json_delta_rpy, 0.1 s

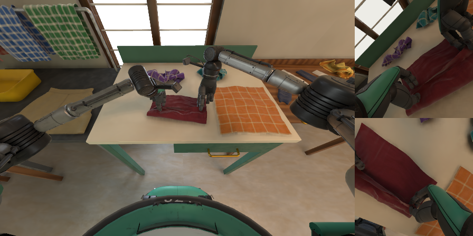R 475 -108 891, -81 11 -58, 58 -8 -81, 0, tips 16 44 122, 24 54 125, 6 53 124, -10 43 56, -22 42 51. L 490 78 888, -10 1 -99, -98 14 10, 18, tips 15 -31 124, 24 -65 125, 6 -63 125, -10 -40 66, -21 -39 59. Base. Head 0 48. Camera 124 0 1303, 58 0 -81, 0 -100 0

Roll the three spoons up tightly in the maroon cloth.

{"left": {"position": {"x": 0.2, "y": 0.1, "z": -0.4}, "grip": 0.18, "thumb": {"thumb_x": 0.0, "thumb_y": 3.6, "thumb_z": 2.0}, "index": {"index_x": 0.5, "index_y": -1.2, "index_z": 0.9}, "middle": {"middle_x": 0.0, "middle_y": -1.8, "middle_z": 1.7}, "ring": {"ring_x": -0.5, "ring_y": 0.1, "ring_z": 1.2}}}
